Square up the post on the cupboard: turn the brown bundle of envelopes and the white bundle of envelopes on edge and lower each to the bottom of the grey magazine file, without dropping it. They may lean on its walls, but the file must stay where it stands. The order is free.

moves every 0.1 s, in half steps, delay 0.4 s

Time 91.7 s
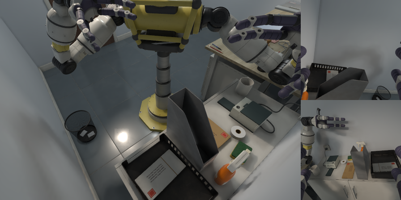C550 R456573416576521439435521427201t529383735i529616735m471616735r471384735e339660477 L580573347410515459456472585202t529617735i529383734m471383734r471617734e690662429

hold
R500496500e487488511 L500496500e507490505
R500482500e471464526 L500482500e518470513
R499466503e462442535 L501464502e522450518
R499452503e461428533 L501452502e524436517
R498446501e466424526 L500448500e521432512
R497454499e477438521 L500456500e516444510
R500460500e482448518 L500460500e510452511
R500460500e483450520 L500460500e510454511
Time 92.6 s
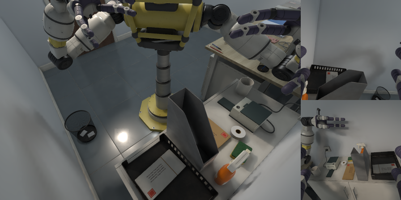C550 R456566416576521439435521427201t529383735i529616735m471616735r471384735e332648483 L580565347410515459457472586202t529617735i529383734m471383734r471617734e694652432

R500458500e482446522 L502458499e510450511
R498468501e482452527 L502466499e510456515
R498484501e482470527 L500484500e509472513
Re490488516 Le506490508
hold
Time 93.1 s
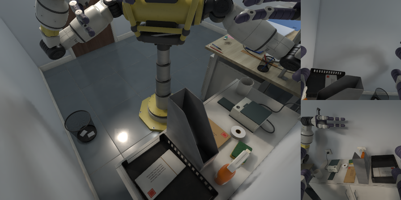C550 R456554416576522439435521427201t529383735i529616735m471616735r471384735e327632488 L580554347410515459456472585202t529617735i529383734m471383734r471617734e698637435

hold
L501496502
Rt500502500i500498500m500498500r500502500 Lt500498500i500503500m500503500r500497500
R499504494504502498500t500512500i500488500m500488500r500512500 L485510492502500495500t500488500i500512500m500512500r500488500
R496510487510504497500 L465526479504500489500t500488500i500512500m500512500r500488500
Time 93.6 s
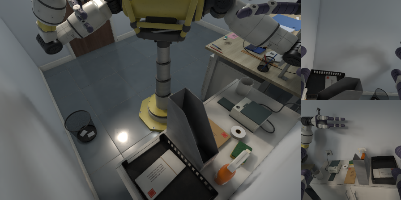C550 R456552416576521439435521427201t529383735i529616735m471616735r471384735e324628491 L580552347410515459456472585202t529617735i529383734m471383734r471617734e699634436

R492516479517506494500t500510500i500489500m500489500r500511500 L445542467505502484500t500490500i500511500m500511500r500489500
R491520473521506492500t500506499i500490499m500490499r500510499 L436552461507502479500t500494500i500511500m500511500r500489500
R492524470522506491500t500505500i500489500m500489500r500511500 L429556457509502478500t500495500i500511500m500511500r500489500
R489526470524508490500t500506500i500489500m500489500r500511500 L424560455510500475500t500494500i500511500m500511500r500489500
R486526467524510490500t500507500i500488500m500488500r500512500 L426564454510500475500t500493500i500511500m500511500r500489500e438482426
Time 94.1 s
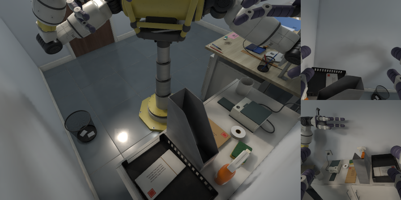C550 R455554413575524438434528430183t529396735i529604735m471604735r471396735e324627491 L573557343411523460455473585183t529604735i529396735m471396735r471604735e698629432

R487524469524510490500t500508500i500489500m500489500r500511500 L428564455510500475500t500492500i500510500m500510500r500490500
R488526468525510492500t500508500i500489500m500489500r500511500 L428566454513500476500t500492500i500504500m500504500r500496500
R487526469523510493500t500509500i500488500m500488500r500512500 L428566454514500475500t500492500i500503500m500503500r500497500
R487528469522510491500t500509500i500488500m500488500r500512500 L428568455513500473500t500501500
R484528468524512490500t500509500i500488500m500488500r500512500 L428570454512498471500t500497500i500512500m500512500r500488500
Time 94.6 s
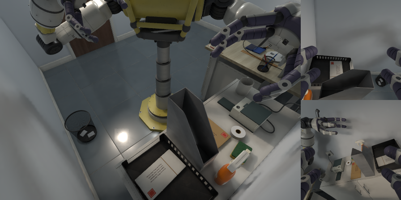C550 R452561405574531440434550444154t529406735i529586735m471586735r471414735e325627490 L554575332418546466451476584156t529594735i529413735m471413735r471587735e684622414

R485528470523512493500t500509500i500488500m500488500r500512500 L430572454515498472500t500496500i500501500m500501500r500499500
R486526471523510493500t500510500i500488500m500488500r500512500 L432572458515498472500t500494500i500505500m500505500r500495500
R485526470522510491500t500510500i500488500m500488500r500512500 L434576457515498472500i500495500m500495500r500505500
R480528470524510490500t500510500i500488500m500488500r500512500 L434578457516498470500
R481530471525512492500t500511500i500488500m500488500r500512500 L436582461516498470500
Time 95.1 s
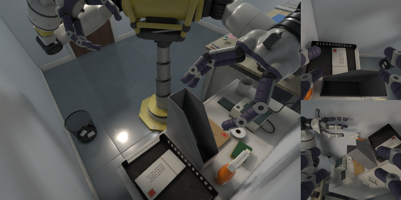C550 R448569396571539441434566464123t529420735i529569735m471569735r471431735e326627489 L535595320432569475447477582140t529587735i529421735m471421735r471579735e661615396

R482530473523512493500t500511500i500488500m500488500r500512500 L439586463515498468500
R483528475523510493500t500512500i500488500m500488500r500512500 L447590471512498467500
R483528475522510491500t500512500i500488500m500488500r500512500 L453594477512498465500
R480528474522512491500t500512500i500488500m500488500r500512500 L457598481509498464500e399488481
R479530475523512493500t500512500i500488500m500488500r500512500 L462602486505498466500e403498486
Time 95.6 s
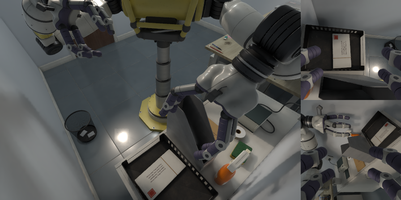C550 R443578388569546445439578488089t529437735i529551735m471551735r471449735e326627487 L519618310454588489442479578142t529584735i529417735m471417735r471583735e633607384

R480528479523510493500t500512500i500487500m500487500r500512500 L469604491504498467500
R483526479521510492500t500512500i500494500m500494500r500506500 L475604495502498468500
R484524481517510494500t500512500i500494500m500494500r500506500 L479592497501498470500
R487518487513508496500t500512500 L483570497498500479500
R493508495508504498500t500502499i500494498m500494498r500506498 L490540498497500486500
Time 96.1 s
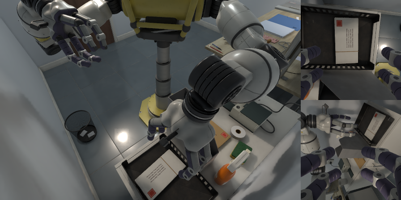C550 R438586382569552450446583512052t529455735i529533735m471533735r471466735e327626487 L510645305483599500437489577142t529584735i529417735m471417735r471583735e606604379

Rt500508497i500485495m500485495r500515495 L497516499
Rt500503499i500496499m500496499r500504499
Rt500509498i500493498m500493498r500508498
Rt500500502i500509503m500509503r500491503
Le506492499
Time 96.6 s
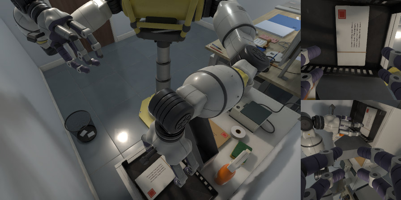C550 R435590379569555452450583524030t529468734i529524733m471524733r471476733e327627486 L507661305501600501435500576142t529584735i529417735m471417735r471583735e593604380

Le513476498
R500500500r500497501 Le516456496
Le519448497
L500498500e517446498
Le518450500
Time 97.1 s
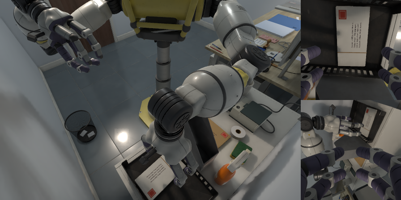C550 R435590379568555452450583524029t529472735i529527734m471527734r471473734e327627486 L507661305500600500435501576142t529584735i529417735m471417735r471583735e595602379

Le516446501
Re498500501 Le512440501
Le508418503
Le505430506
Le504444507
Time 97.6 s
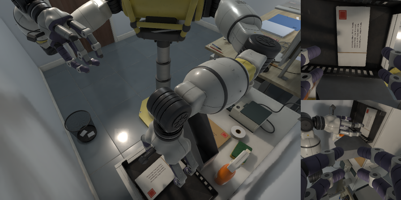C550 R435590379568555452450583524030t529472735i529528735m471528735r471472735e327626486 L507661305501600500435501576142t529584735i529417735m471417735r471583735e597592379

L502500499e499446507
Le497448508
Le493452508
Le492452511
L502500499e488450513
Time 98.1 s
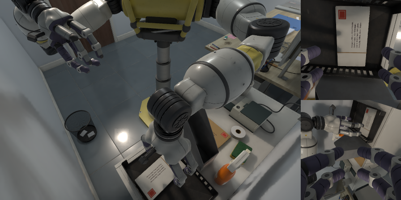C550 R435590379568555452450583524030t529472735i529528735m471528735r471472735e327626486 L507662305501600500435501576142t529584735i529417735m471417735r471583735e597574380

Le484450513
Le480450514
Le479452515
Le477456516
Le474458515
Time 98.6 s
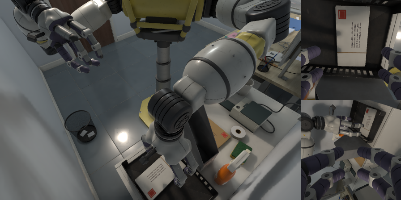C550 R435590379568555452450583524030t529472735i529528735m471528735r471472735e327626486 L507661305500600500435500576142t529584735i529417735m471417735r471583735e594561383

Le473458518
Le472464516
hold
hold
hold
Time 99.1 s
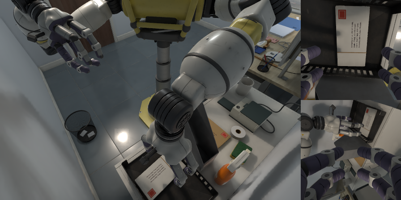C550 R435590379568555452450583524030t529472735i529528735m471528735r471472735e327626486 L507661305500600500435500576142t529584735i529417735m471417735r471583735e587549387

hold
hold
L500520500e508516494
L499544503e518536487
L499570503e524556481
L497578504e524570477
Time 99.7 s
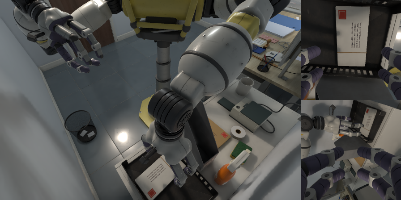C550 R435590379568555452450583524030t529472735i529528735m471528735r471472735e327626486 L507661305500600500435500576142t529584735i529417735m471417735r471583735e585547388

L497574504e526570480
L499566503499500503500e525562483
L498554501e519548488
L499540498
L500522500
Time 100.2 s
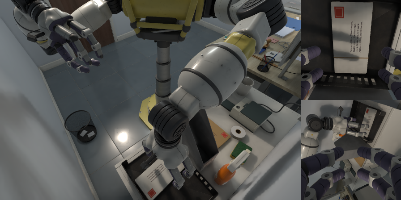C550 R435590379568555452450583524030t529472735i529528735m471528735r471472735e327626486 L507678306501600500435500576142t529584735i529417735m471417735r471583735e589562383

hold
hold
hold
hold
L500506500
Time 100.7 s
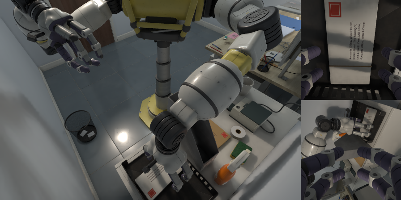C550 R435590379568555452450583524030t529472735i529528735m471528735r471472735e327626486 L506687306500600500435500576142t529584735i529417735m471417735r471583735e591570381

L500510500
L500512500
L500510500
L500510500
L500510500
L500512500
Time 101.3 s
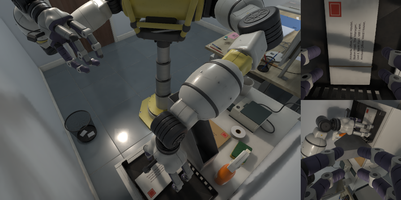C550 R435590379568555452450583524030t529472735i529528735m471528735r471472735e327626486 L506688306499600500435500576142t529584735i529417735m471417735r471583735e591570381

L500500500
hold
hold
hold
hold
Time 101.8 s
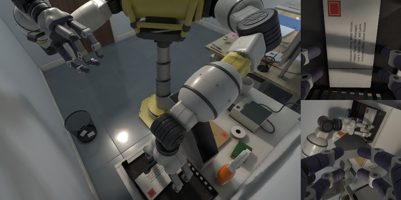C550 R435590379568555452450583524030t529472735i529528735m471528735r471472735e327626486 L506690306500600500435500576142t529584735i529416735m471416735r471583735e591571381

hold
Lt500494500i500503500m500503500r500497500
Lt500486500i500511500m500512500r500489500
Li500511500r500488500
Lt500493500i500512500m500512500r500488500
Lt500498500i500512500m500512500r500488500
Lt500498500i500510500m500510500r500495500
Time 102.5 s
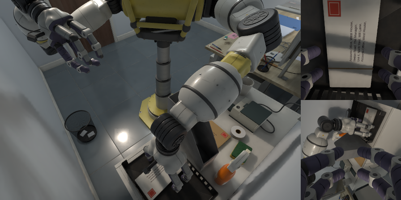C550 R435590379568555452450583524030t529472735i529528735m471528735r471472735e327626486 L507690306500600500435500576138t529581735i529418735m471417735r471582735e591571381

Lt500496500i500505500m500505500r500495500
Lt500500499r500497500
Lt500492499i500516499m500516499r500483499
Lt500483498i500529496m500529496r500470496
Lt500477497i500536494m500536494r500462494
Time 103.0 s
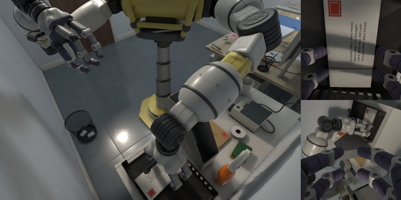C550 R435590379568555452450583524030t529472735i529528735m471528735r471472735e327626486 L507690306500600500435500576111t529570735i529433735m471433735r471569735e591571381

Li500534494m500534494r500463494
Lt500479498i500532495m500532495r500464495
Lt500481498i500531495m500531495r500467495
Li500529495m500529495r500468495
L500498500t500482499i500528496m500528496r500469496
L500478500t500483499
L500452500r500470496
L496422502499502503500
L493408508501504506500
L485404519504508513500
L474412533506514521500t500482498r500469496e551466508
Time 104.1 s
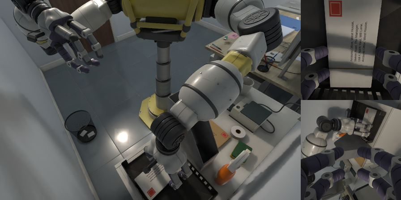C550 R435590379568555452450583524030t529472735i529528735m471528735r471472735e327626486 L507685306499600500435500576108t529568734i529435735m471435734r471568735e592569381

L467418546507516528500e559472506
L462426555508516530500e561484505
R502504490 L459430561508516530500
R504510476499498503500 L460434563510516529500
R507516461500496504500 L458434564508516530500
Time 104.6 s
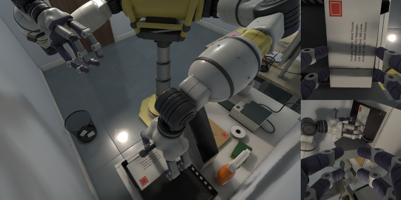C550 R435590379568555452450583523030t529472735i529528735m471528735r471472735e327626486 L500661313485599502444490582108t529568734i529435735m471435734r471568735e604558383

R510518453499496507500 L460438563508514530500
R512520449498496510500 L461436564506514530500
R514520448496498513500 L461434564504514531500e550510506
R518522455495498512500 L460434563504514530500e547508508
R521522470495500507500r500501500 L461438560502512526500
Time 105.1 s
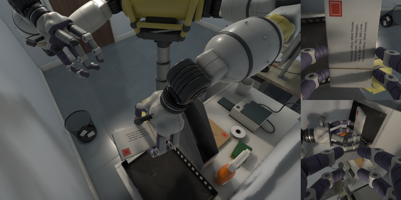C550 R436593371568557454447582522030t529472735i529528735m471528735r471472735e330626481 L488643330462592511461474588108t529568734i529435735m471435734r471568735e619557385

R519520479t500501500i500499500m500499500 L465450551502510521500
R518518487 L474464542502508517500
R518516487 L486480521
R518516487 L496494506503502505500
R516516487 L498500501
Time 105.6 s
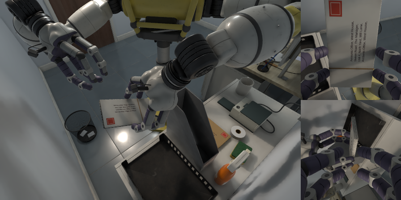C550 R441599361565561454440578518030t529472735i529528735m471528735r471473735e336625474 L477625347444581516478466592108t529568734i529435735m471435734r471568735e630557387

R517516489
R517516489
R515514490
R510508493
hold
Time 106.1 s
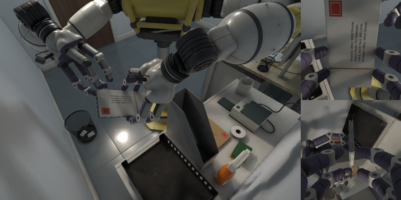C550 R446604358565560454440578518028t529473735i529527734m471527734r471473735e339627472 L475623350441578518481465592108t529568734i529435735m471435734r471568735e631559387

hold
Rt500504500i500497500m500497500r500504500
Rt500505500i500495500m500495500r500505500
Rt500505500r500505500
Rt500505500i500495500m500495500r500505500
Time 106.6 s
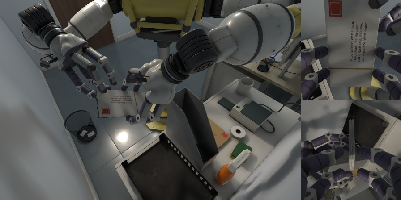C550 R448606356565560453440578518028t529473735i529527734m471527734r471473735e340628471 L475623350440578518481464592108t529568734i529435735m471435734r471568735e631559387

Rt500505500i500495500m500495500r500505500
Rt500505500i500495500m500495500r500505500
Rt500505500i500500499m500495500r500505500
R500500500t500501500i500501500m500495500r500505500
Rm500495500r500505500
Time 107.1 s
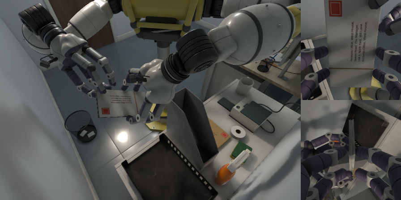C550 R448606356565560453440578518014t529481735i529521735m471520735r471480735e340628471 L475623350440578518481464592108t529568734i529435735m471435734r471568735e631559387

Rt500499500m500495500r500505500
Rm500495500r500505500
Rt500503499i500495499m500497499r500504499
Rt500512495i500483493m500485493r500515493
Rt500520491i500472487m500474486r500526486
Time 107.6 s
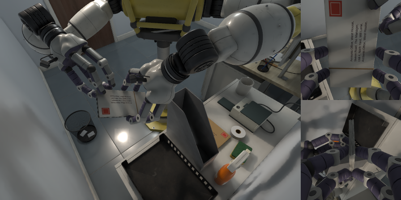C550 R448606356565560453440578518013t529483735i529521735m471513735r471487735e340628471 L475623350440578518481464592108t529568734i529435735m471435734r471568735e631559387

Rt500523490i500468485m500470484r500530484
Rt500522490
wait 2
Lt500490499i500517498m500517498r500481498
Lt500498500i500503500m500503500r500497500
Lt500502500i500498500m500498500r500502500
Lt500504500i500496500m500496500r500503500
Lt500507500i500490500m500491500r500507500
Lt500513500i500484500m500484500r500513500
Lt500508500i500488500m500488500r500509500
Li500494500m500494500
Lt500499500
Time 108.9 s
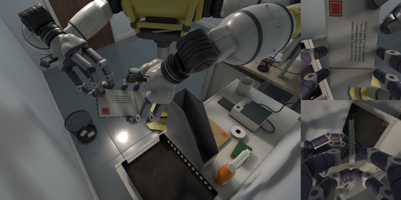C550 R448606356565560453440578518007t529486734i529519734m471510733r471491733e340628471 L475623350440578518481465592114t529572734i529432735m471432734r471571735e631559387

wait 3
L506494499
L518476496
L533458495504496503500
L544446498513490507500e544490516
L547442501519486511500t500495500i500504500m500505500r500495500
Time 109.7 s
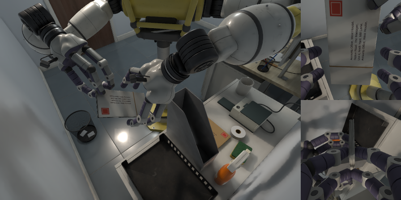C550 R448606356565560453440578518007t529486734i529519734m471510733r471491733e340628471 L475623350440578518481464592136t529581734i529419735m471419735r471581735e632559387

L547438505522482513500
L546438511523480515500i500510500m500505500r500495500
L543436514523480515500t500498500i500504500m500505500r500495500
L539438516525482514500t500492500i500511500m500511500r500489500
L534440519526480516500t500491500i500505500r500495500e562508529
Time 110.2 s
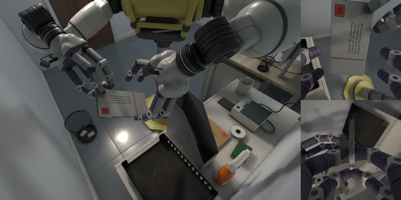C550 R448606356565560453440578518007t529486734i529519734m471510733r471491733e340628471 L485610349434573520475455586132t529578734i529421735m471421735r471579735e645557392

R499496498 L530444521524480517500t500491500i500510500m500505500r500495500e561508532
R499486494502498495500 L529444521522480518500t500496500i500505500m500505500r500495500e562512534
R498474487502498490500 L527446522522480518500t500496500i500505500m500505500r500489500e559516533
R495462480502496486500 L522450522524480517500t500495500i500505500r500495500e555514533
R495454480504496480500 L521454523523480520500t500488500i500511500m500512500r500488500e554514536
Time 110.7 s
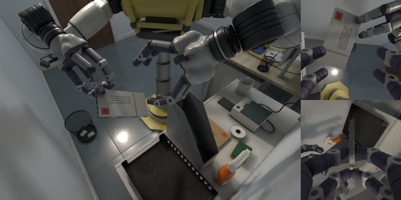C550 R448606356565560453440578518007t529486734i529519734m471510733r471491733e340628471 L495592354421559519467433567111t529568734i529432735m471433735r471569735e663559400

R494452479504496480500 L516458523521480519500t500498500i500504500m500504500r500497500
R492450475503496479500 L515462521522480518500t500493499i500511498m500512498r500487498
R495450476503496479500 L513464521521480519500t500495500i500505500m500505500r500495500
R494450474503498479500 L509468518521480521500t500488500i500512500m500512500r500488500
R496448473503498479500 L504470518521480521500t500489501i500509501m500509501r500496501
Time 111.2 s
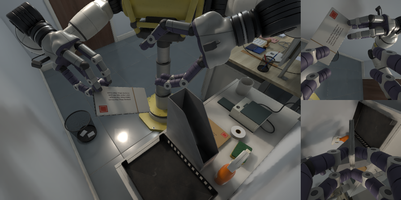C550 R447596352573553457450585519007t529486734i529519734m471510733r471491733e343628467 L501578359410542512467416543090t529558734i529442735m471442735r471558735e679562410

R495450476503498479500 L502474517521480519500t500489500i500512500m500511500r500489500
R495452476504496478500 L498478514521478519500t500498500i500504500m500503500r500496500
R495450476503496479500 L495482512521478519500t500493498i500512497m500511497r500486497
R496450475503498479500 L491484509521480519500t500495500i500505500m500504500r500495500
R496452478503498479500 L487486506521480519500t500489501i500510501m500511501r500490501
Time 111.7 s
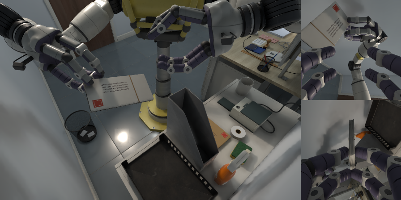C550 R446581345584539462467592520007t529486734i529519734m471510733r471491733e349626461 L503567364403525500475405518066t529546735i529455735m471455734r471547734e689564419

R495458480502498481500 L482488504518478518500t500491501i500502502m500506502r500499502
R496466482501500484500 L476490501520478517500t500496500i500504500m500504500r500496500
R498472487500500487500e519506488 L470492497520480517500t500497499i500506499m500504499r500495499
R497484490500500491500 L470494495519482515500t500495498i500510497m500508497r500490497
R500494496 L474496493514484511500t500499500i500501500m500501500r500499500
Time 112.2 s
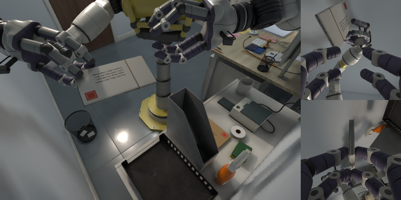C550 R444567339592523467484596522007t529486734i529519734m471510733r471491733e355624456 L501562366402510483491401494044t529535735i529466735m471465734r471535735e693559424

L479496495510488506500t500497499i500503499m500504499r500497499
Lt500502502i500495502m500496502r500503502
Lt500501501i500497501r500502501
R502500499 Lt500502501
hold
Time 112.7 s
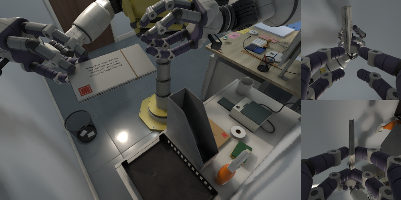C550 R444562337594516468491597523007t529486734i529519734m471510733r471491733e358624454 L494559364406500467508403478031t529529734i529473733m471472733r471528733e686545423

hold
L487510497t500496500i500503500m500504500r500497500
L477516494t500497499i500504499m500504499r500496499
R499500498 L470514490t500492498i500511497m500512497r500489497
L470506490t500498499i500504499m500504499r500497499
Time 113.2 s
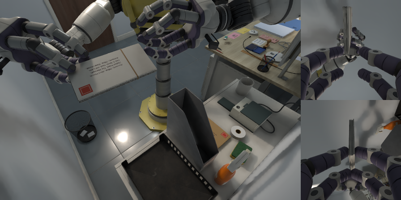C550 R444562337593516468492597522007t529486734i529519734m471510733r471491733e358625454 L493559364406501466508403477036t529531735i529470735m471469735r471531734e685544423

L474504493t500494499i500508498m500508498r500492498
L477502494t500502501i500496502m500495502r500504502
L487500496
hold
hold
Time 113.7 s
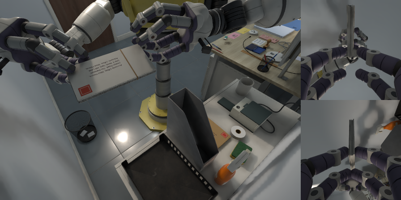C550 R444562337593516468492597522007t529486734i529519734m471510733r471491733e358624454 L487562362406501466508403477022t529525733i529477733m471478733r471523733e678543418

hold
Lt500496500i500505500m500505500r500495500
hold
Li500505500m500505500
Lt500496501i500505500m500505500r500495500
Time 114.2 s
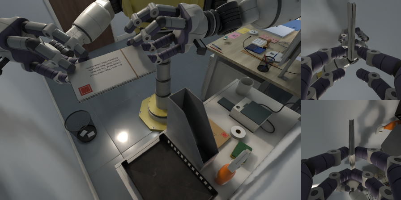C550 R444562337593516468492597522007t529486734i529519734m471510733r471491733e358624454 L484562361406501466508403477027t529526734i529474735m471473735r471527734e677542417

Li500505500m500505500r500495500
Lt500496500i500505500m500505500
Lt500494500i500505500m500506500r500495500
Lt500499500i500501500m500505500r500495500
Li500500499m500506499r500495500
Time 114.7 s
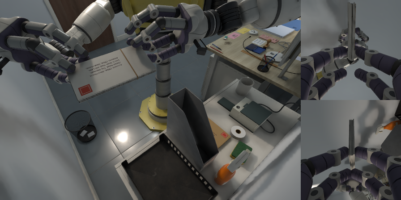C550 R444562337593516468492597522007t529486734i529519734m471510733r471491733e358624454 L484562361406501466508403477015t529521735i529480735m471479735r471521734e677542416

Lm500506500r500495500
Lr500495500
Lt500494498i500508498m500505498r500495498
Lt500486494i500520492m500516491r500484491
Lt500478490i500530486m500527485r500473485
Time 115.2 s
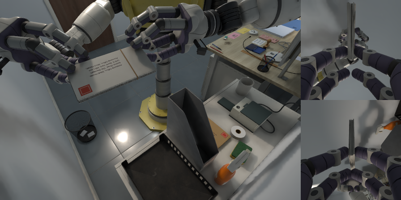C550 R444562337593516468492597522007t529486734i529519734m471510733r471491733e358624454 L484562361406501466508403477012t529519735i529482735m471487734r471513734e677542417

Lt500477489i500532484m500529484r500471484
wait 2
Rt500511495i500484494m500485493r500515493 Li500531485
Rt501500500i500499500m500499500r500501500
Rt500498500i500502500m500502500r500498500
Rt500496500i500504500m500504500r500496500
Rt500490500i500510500m500513500r500487500 L500500500
Rt500478500i500524500m500524501r500475501
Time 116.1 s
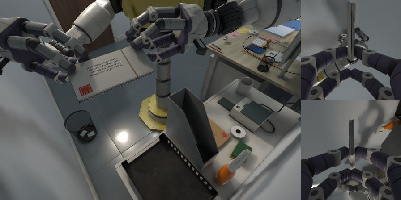C550 R444562337593516468492597522008t529485734i529519734m471510733r471490734e358624454 L484562361406501466508403477008t529517734i529484734m471491733r471510733e677542416

Rt500482500i500526499m500522501r500477501
Ri500515500
Ri500501500m500506500
Ri500492501
hold
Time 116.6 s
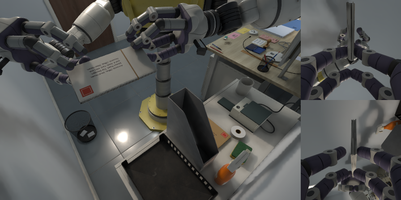C550 R444562337593515468492597522041t529468735i529535734m471527734r471473735e358625454 L484562361406501466508403476007t530517734i529484734m471491733r471510733e677542416

Rm500501500
Ri500498500
hold
R490498503
R473496509
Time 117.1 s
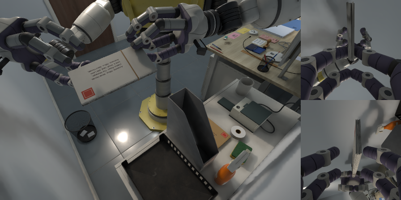C550 R444562337593515468492597522051t529462734i529539735m471537735r471463735e358625454 L484562361406501466508403476007t530517734i529484734m471491733r471510733e676542417

R453492517
R437490522
R428488522 L501502497500496500500
R430488522 L505506488503486501500
R443490520 L509508482507478501500
R456494515 L513514476511470499500
